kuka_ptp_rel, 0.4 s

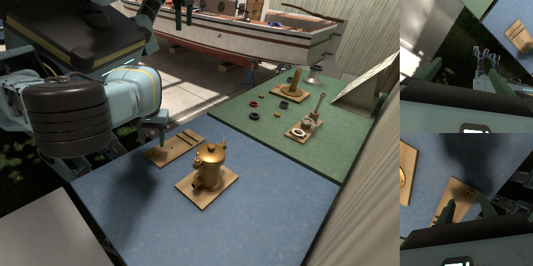R joints 132 27 -105 136 -86 75 -1, 308 -85 78, 0 0 -100, -96 -29 1, 54. L joints 43 118 29 124 -39 108 -135, 253 351 367, 0 0 -100, 0 -100 0, 110. Torso joints 409. Base. Camera 604 -567 536, -21 77 -60, 95 30 5

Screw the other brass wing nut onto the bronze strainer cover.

R: PTP_REL {A1 -0.95, A2 -0.96, A3 -0.81, A4 0.31, A5 -1.72, A6 -0.50, A7 1.51}
L: PTP_REL {A1 0.08, A2 -0.03, A3 0.01, A4 -0.10, A5 0.00, A6 0.11, A7 -0.05}
